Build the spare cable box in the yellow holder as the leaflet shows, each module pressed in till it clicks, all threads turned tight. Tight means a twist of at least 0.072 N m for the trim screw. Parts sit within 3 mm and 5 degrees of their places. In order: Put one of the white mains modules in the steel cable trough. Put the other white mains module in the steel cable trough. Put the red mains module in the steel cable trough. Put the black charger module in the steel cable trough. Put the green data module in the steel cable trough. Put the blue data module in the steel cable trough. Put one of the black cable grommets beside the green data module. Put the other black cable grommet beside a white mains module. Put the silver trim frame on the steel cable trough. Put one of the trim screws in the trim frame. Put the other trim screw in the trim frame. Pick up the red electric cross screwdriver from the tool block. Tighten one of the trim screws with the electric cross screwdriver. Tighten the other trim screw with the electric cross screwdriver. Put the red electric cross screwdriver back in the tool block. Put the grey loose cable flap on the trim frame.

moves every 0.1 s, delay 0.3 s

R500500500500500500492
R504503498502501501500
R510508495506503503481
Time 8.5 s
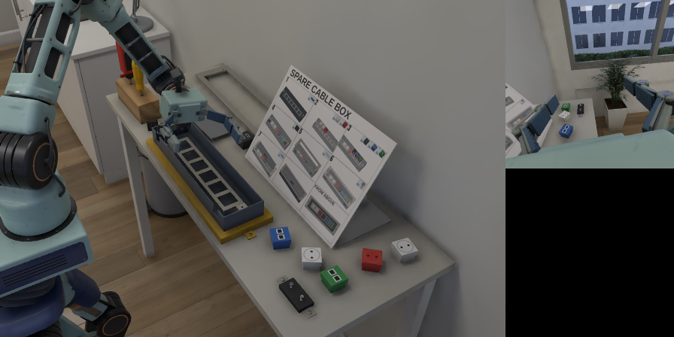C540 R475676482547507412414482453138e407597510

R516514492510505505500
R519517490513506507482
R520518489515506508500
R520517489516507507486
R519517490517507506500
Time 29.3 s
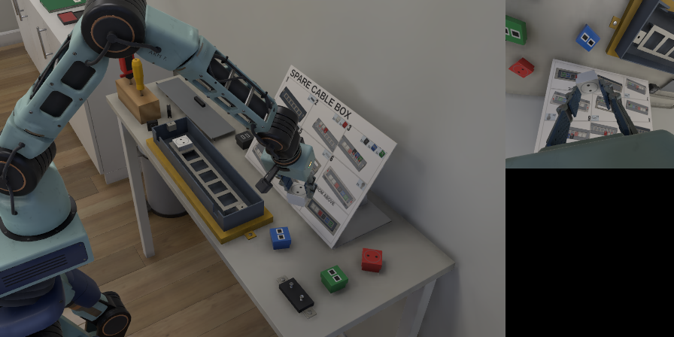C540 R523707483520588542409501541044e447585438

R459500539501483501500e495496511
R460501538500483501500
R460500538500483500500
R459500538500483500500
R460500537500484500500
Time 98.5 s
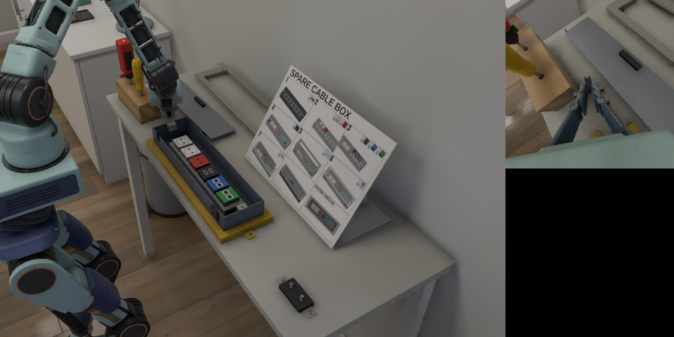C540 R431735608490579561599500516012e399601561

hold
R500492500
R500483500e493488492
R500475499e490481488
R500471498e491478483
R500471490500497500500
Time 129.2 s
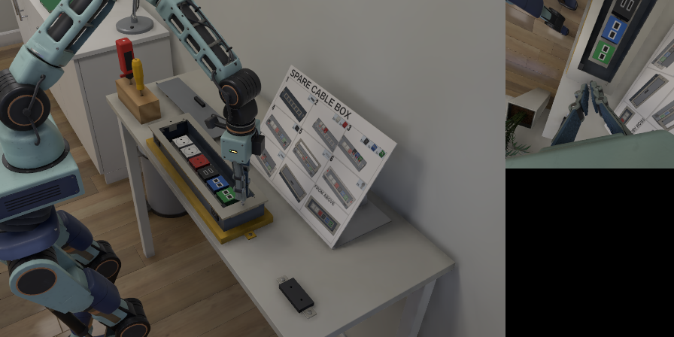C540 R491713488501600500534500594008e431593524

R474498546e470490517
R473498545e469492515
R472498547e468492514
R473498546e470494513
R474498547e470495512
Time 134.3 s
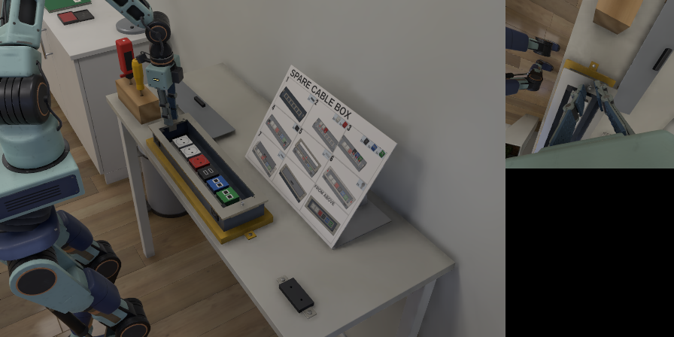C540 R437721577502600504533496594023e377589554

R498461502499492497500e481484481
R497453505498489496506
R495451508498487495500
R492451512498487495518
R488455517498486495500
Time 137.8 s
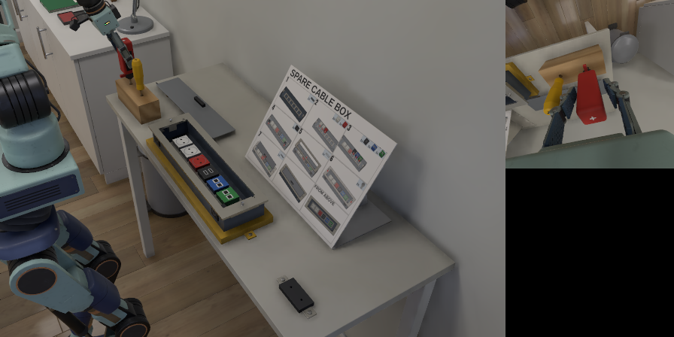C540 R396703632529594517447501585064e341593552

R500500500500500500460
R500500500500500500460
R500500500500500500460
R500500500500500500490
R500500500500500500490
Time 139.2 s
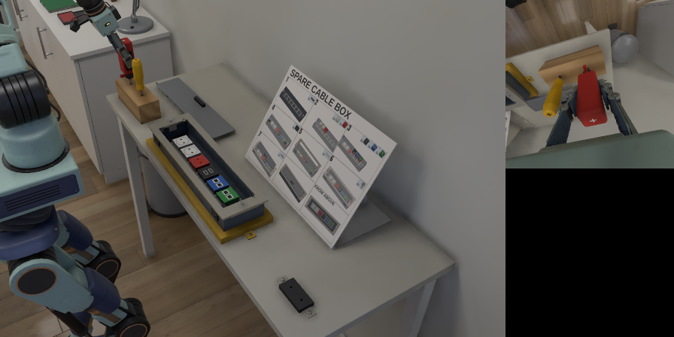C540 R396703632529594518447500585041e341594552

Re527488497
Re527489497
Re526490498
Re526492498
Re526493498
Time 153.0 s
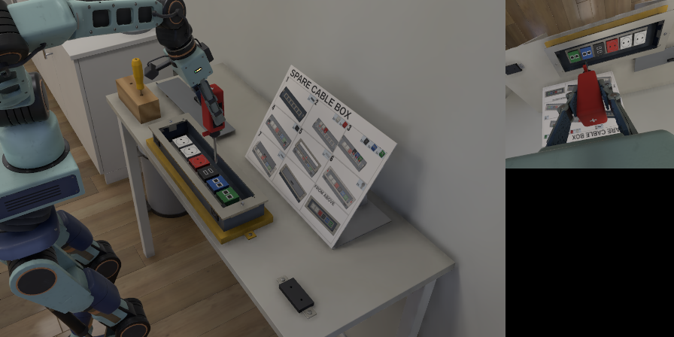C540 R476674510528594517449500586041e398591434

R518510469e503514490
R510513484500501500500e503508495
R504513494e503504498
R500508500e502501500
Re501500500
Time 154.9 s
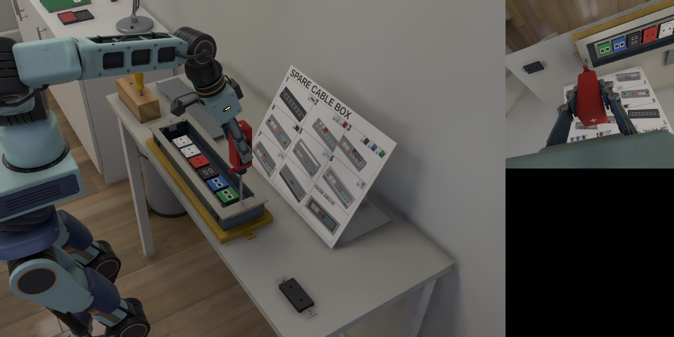C540 R491682487529595515453500588041e400600426

R499508500
R499508499
hold
hold
hold
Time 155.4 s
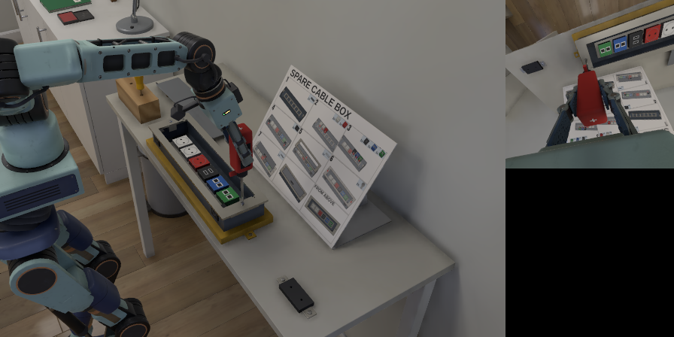C540 R491684487530594515453501588041e401601426

hold
R499508499
hold
hold
hold
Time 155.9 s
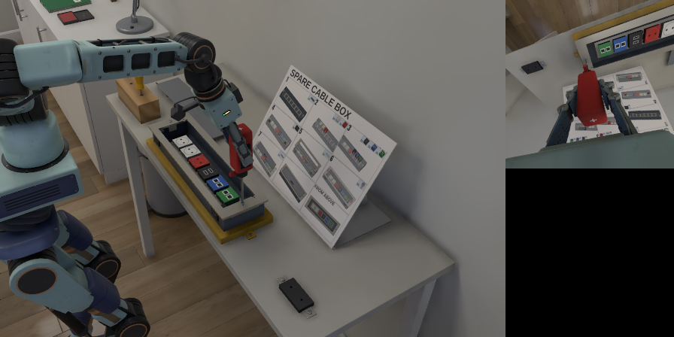C540 R491684487530594515452501588041e401601425

R499508500
hold
R499508499
hold
R499508499
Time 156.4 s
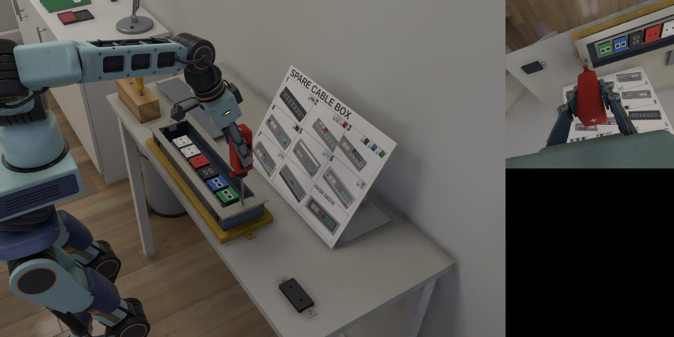C540 R491685487530594515453501588041e401601425

hold
hold
hold
hold
R499508499
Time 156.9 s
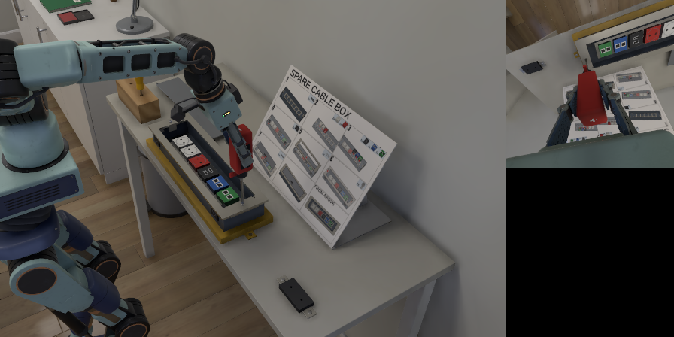C540 R491685487530594515453501588041e401601425

hold
hold
hold
hold
hold
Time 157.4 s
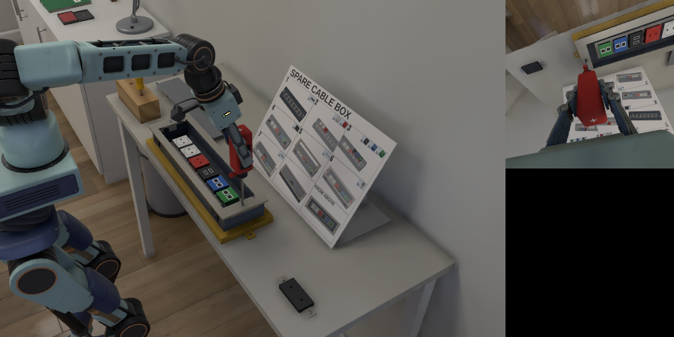C540 R491685487530594515453501588041e401601425

hold
R499508500
hold
hold
hold
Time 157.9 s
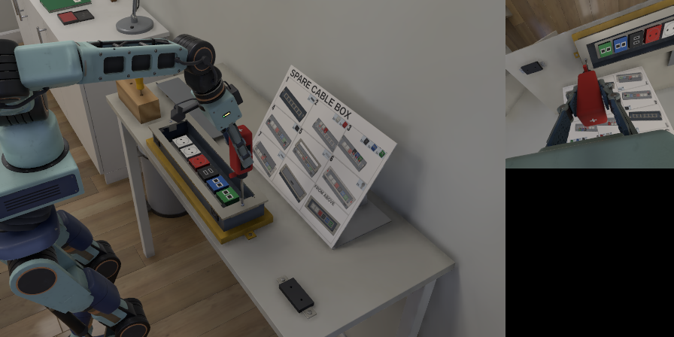C540 R491685487530594515453501588041e401601425

R499507499
hold
hold
hold
hold
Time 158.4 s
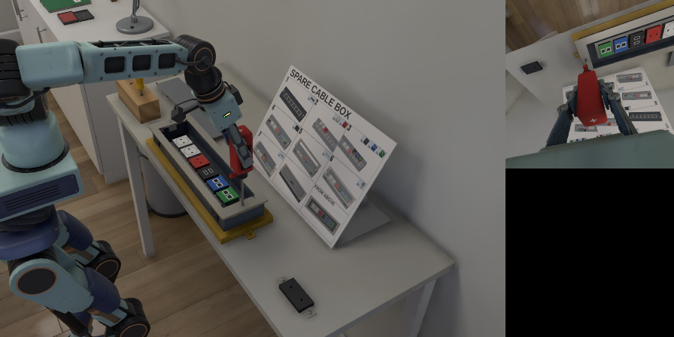C540 R491686487530594515452501588041e401601425

hold
hold
hold
hold
hold
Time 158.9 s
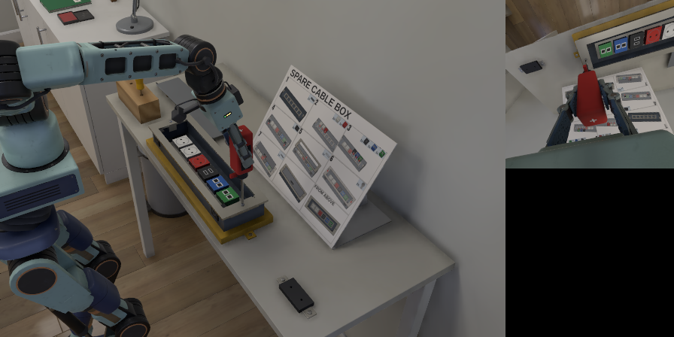C540 R491686487530594516451501587041e401601425

hold
hold
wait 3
R499501499500501501500
R499497499500500501500
R499496499500497502500
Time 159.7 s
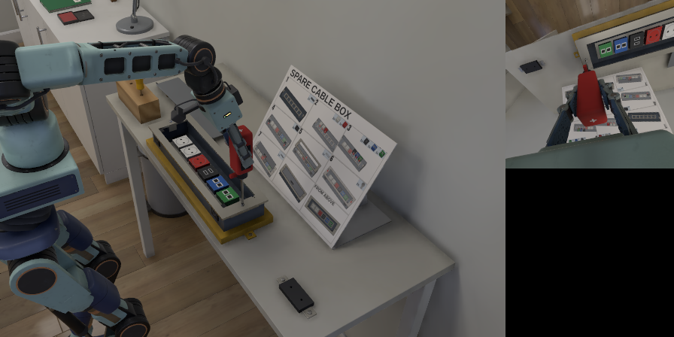C540 R491686487530594516451501587041e401601425

R499495499500495501500
R499493500499495501500e502506496
R500493500499496500500e501506497
R500496500500497500500e500503498
Re499501499
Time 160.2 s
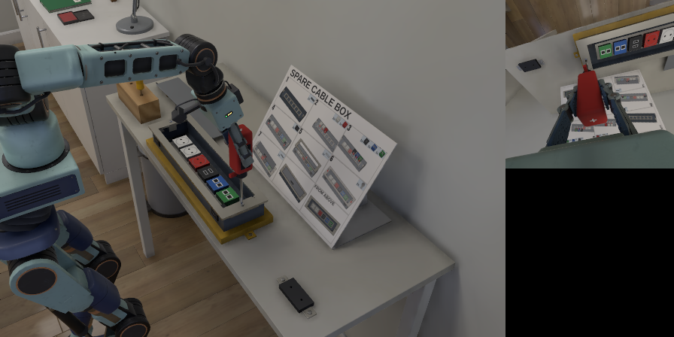C540 R491685487528594517447500585041e401602424

R500499500
hold
hold
Re503512492
Re507526485
Re509532484
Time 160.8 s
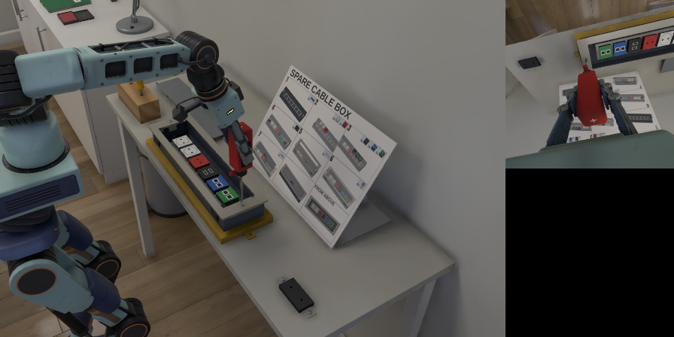C540 R491683487527595518444501583041e401604423

Re510534486
R500499500e511535488
Re512536490
R501499500e512535492
Re513537494
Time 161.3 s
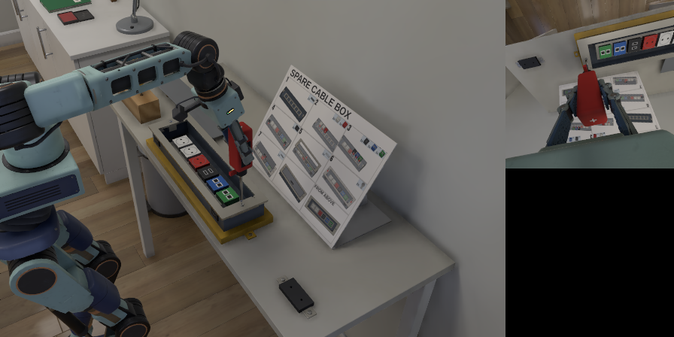C540 R491683487527595518444500583041e405617417

R500496500e510526497
R500492500e504509499
R498484502
R495476505500500499500
R487473512
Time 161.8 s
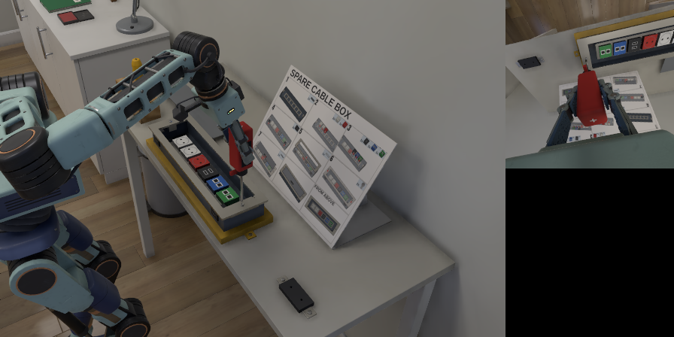C540 R491683487527595518444500583041e411635413

R476473522e499483505
R468478531500501500500e500482506
R464487535e500482507
R460493538e501483507
R460497538e504484509
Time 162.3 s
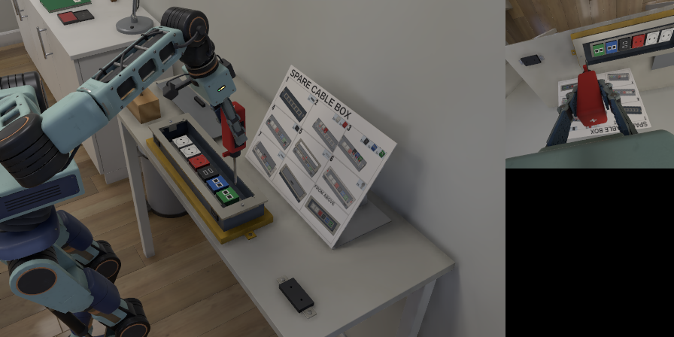C540 R485671492528594518444501583041e410628415

R461499537e506483511
R460500538501500501500e508481514
R460500539e509478517
R460500538e510476521
R460500538e511474524
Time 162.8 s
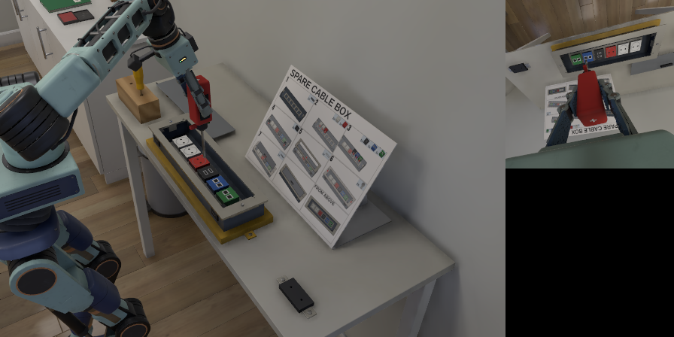C540 R465667512528594517445502583041e412618420

R460500538501500500500e511472528
R460500538e510471533
R460500538501501501500e512472537
R461499539e513474542
R462499539e507472545
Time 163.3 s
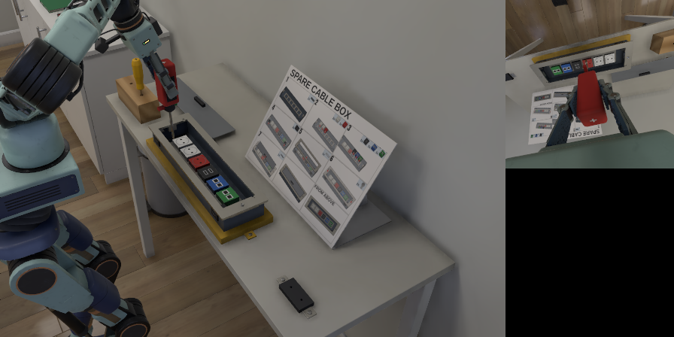C540 R443667532529594517445502584041e417604433

R462499540e499469549
R463499541501500500500e492468551
R464499543
R467499544
R469499546
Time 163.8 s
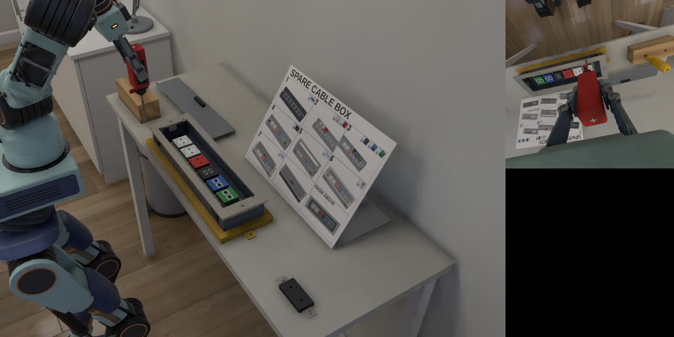C540 R422668553529594516446502584041e420587457

R471499548
R476498544
R483498537502501500500
R488499533
R491499531e467494526
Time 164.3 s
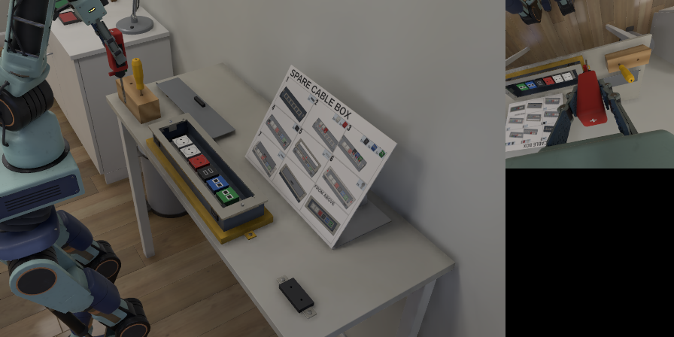C540 R404668577529594516447502585041e406571487

R494497528e477498522
R497496524e499502519
R498497522e515506520
R499499523
R498499527501500500500
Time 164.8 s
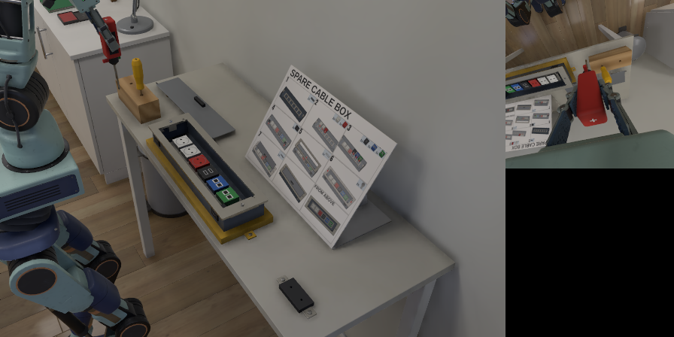C540 R396668594529594516448502585041e388566503

R499499538
R500502550
R501510554
R500517549e514529548
R500524537502500500500e510526538
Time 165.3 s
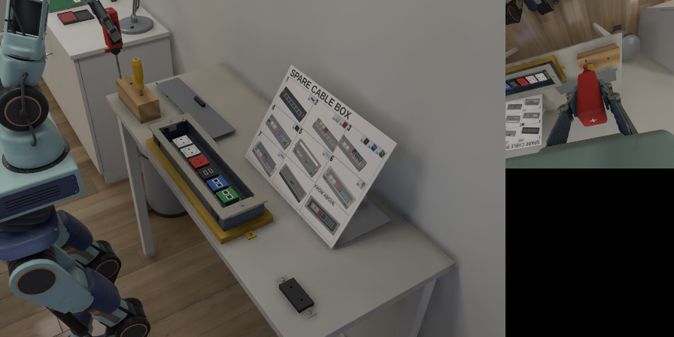C540 R395668609529594517448501585041e399572518

R501528524e506520526
R500525512502500500500
R499517503
R500508499
hold
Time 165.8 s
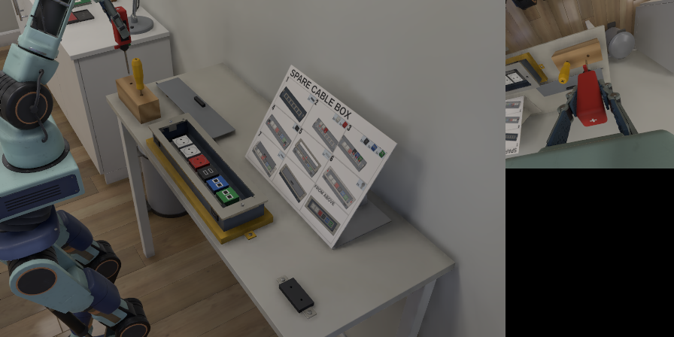C540 R396679632529594516448502586041e406587542

hold
hold
hold
hold
hold
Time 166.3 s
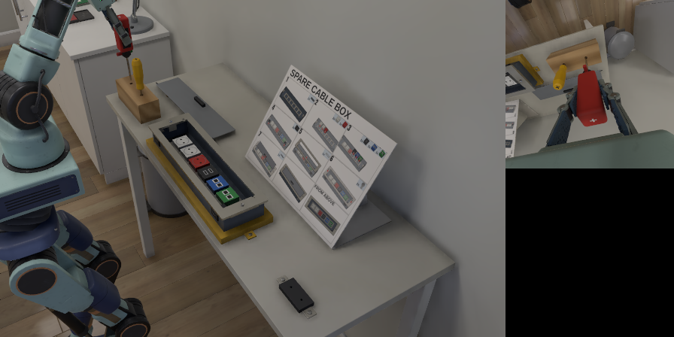C540 R396684633529594517448501586041e407588544

R499500499
R498502499
R498503499
R499503500
R500508500
R500512500
R500509499
R500502499
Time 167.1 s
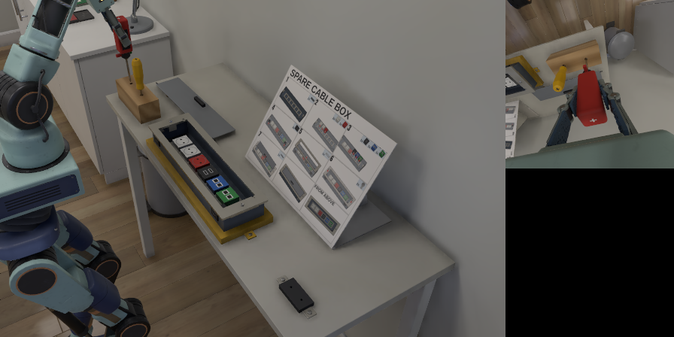C540 R395686633529594517448501586041e406588544

hold
hold
R499511500
R499523500
R499526500e504510509
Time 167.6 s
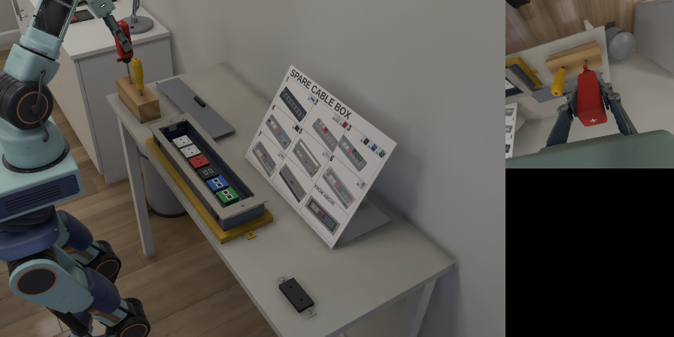C540 R395689632530594517448501586041e407589545

R500523499e505510508
R500517499e503507506
R499512500e502505504
R499506500e502503502
hold
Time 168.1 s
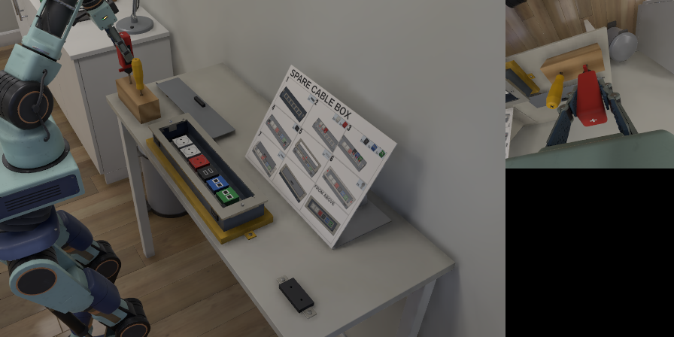C540 R395700633530594517449501586041e408593549

hold
R500499499500500500519
hold
R500499500
hold
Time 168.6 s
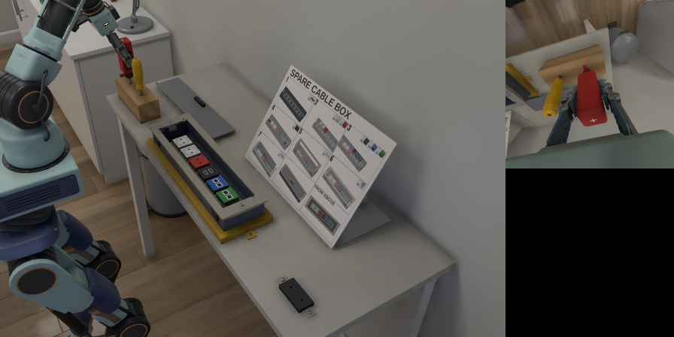C540 R395703633530594517449501586041e408595551

hold
hold
R500491500
R500482500
R500472499
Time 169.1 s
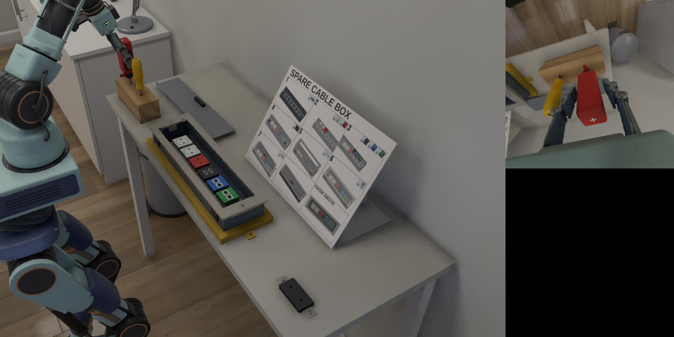C540 R395703633530594517449501586060e408595551

R500467499
R500461500e498488486
R501462500500499500500e500489487
R509470499500496500500
R517481498500492500500
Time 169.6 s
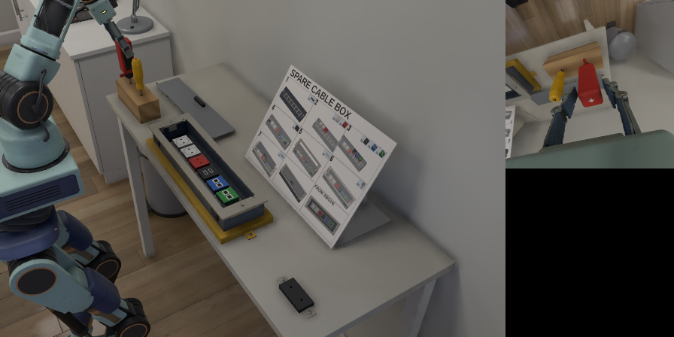C540 R395692632530594517448501586060e407590546

R527492497500488500500
R534498496500484500495
R537502495500482500500
R536504496500482499493e525505480
R534505496500482499500
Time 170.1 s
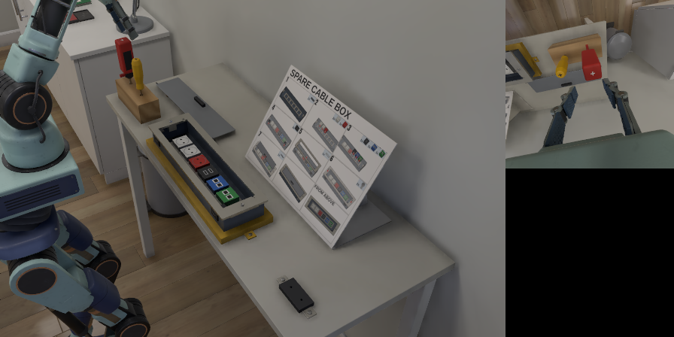C540 R402678632528594521439500579060e410585537

R532506496500483500496
R531506496500483500500
R531506496500482500495
R530507497500482500500
R530508497500482500495e529521486
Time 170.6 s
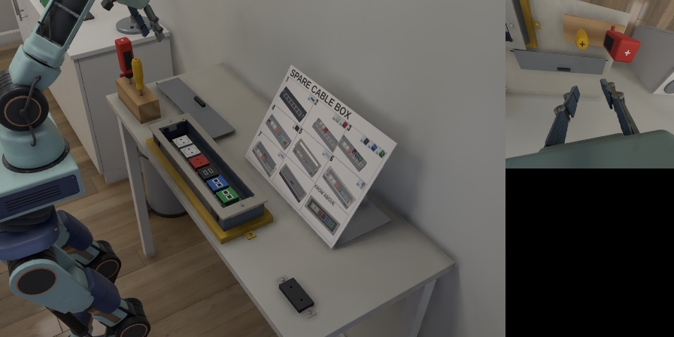C540 R421680629519594529416500554049e423587526

R528511497500482500500e529524487
R527514497500482499497
R525518496500482499500
R523520497500482500500
R521523497500482500500
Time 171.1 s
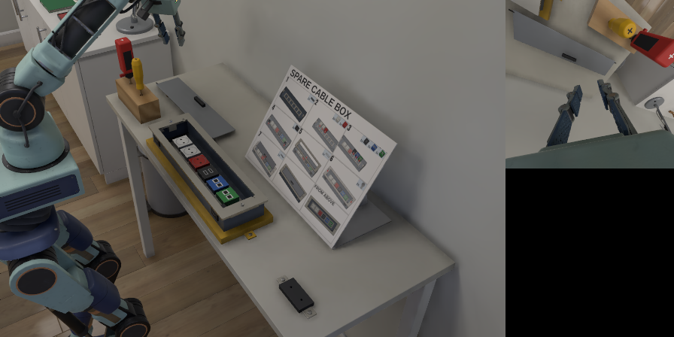C540 R437684628508594534403500523039e437597518

R518526498501482500500
R516528498501482500500e519534497
R513530499500483500500e516535500
R510533499500483500500e513533503
R507535499500482499500e511533504
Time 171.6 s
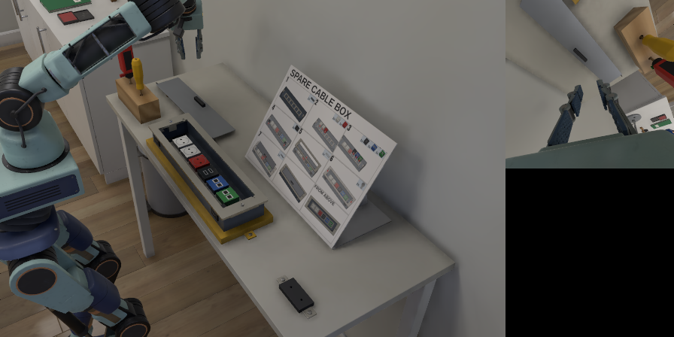C540 R450696626496593536401500488036e450613514

R505536499500483499500
R504535499500485500500
R502528500500489500500
R501519500501493500500
R500510500501496500500
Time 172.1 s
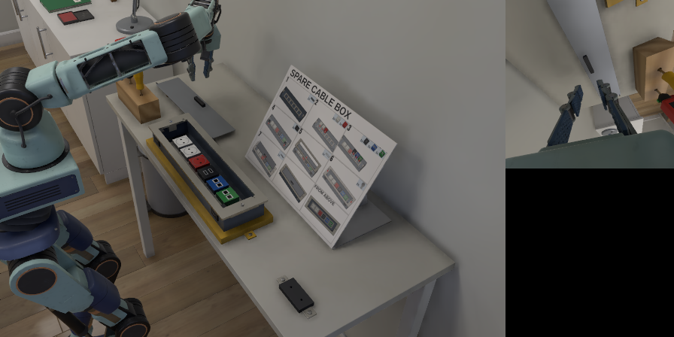C540 R455715625484593532410500456036e457631516

hold
hold
hold
hold
R496507498
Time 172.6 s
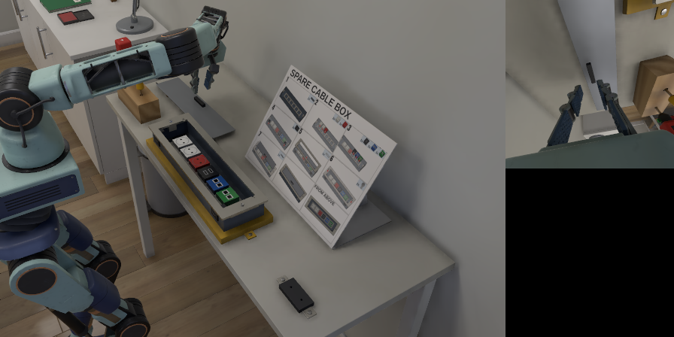C540 R455724625479593531416500445036e458639518

R493515497499500499500
R495519498e501509501
R497519499
R499517499
R500513500
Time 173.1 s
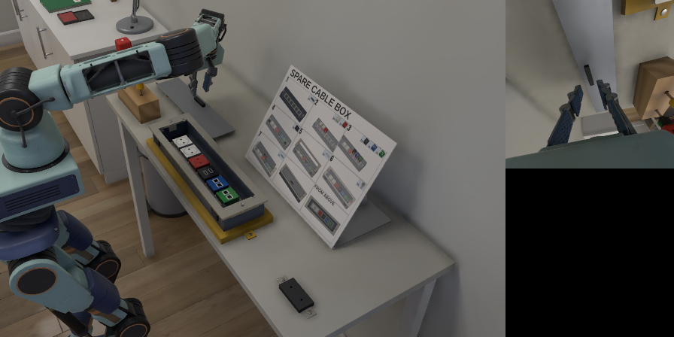C540 R454727625480593531416500445036e458639518

R500507500
R500502500
hold
R500500500500501500464
hold
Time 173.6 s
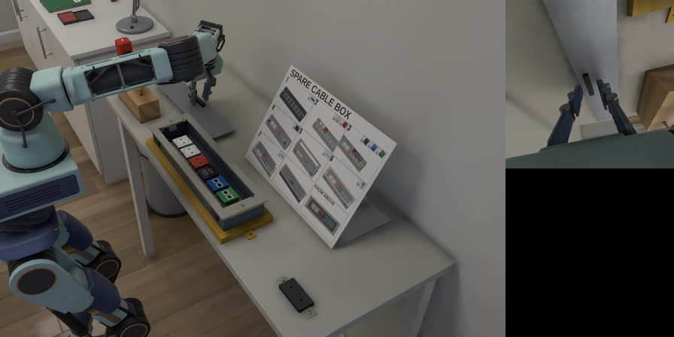C540 R453735624480593530416500445036e458644519

hold
hold
hold
hold
hold
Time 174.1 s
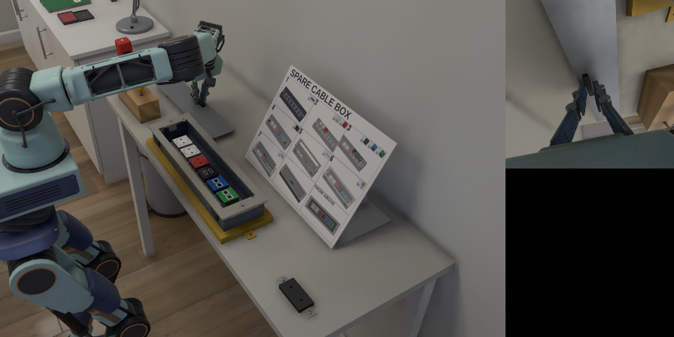C540 R453735624481593530416500446012e458644519

hold
R500492500
R500484500
R500472499
R500463496e500484491
R499455488
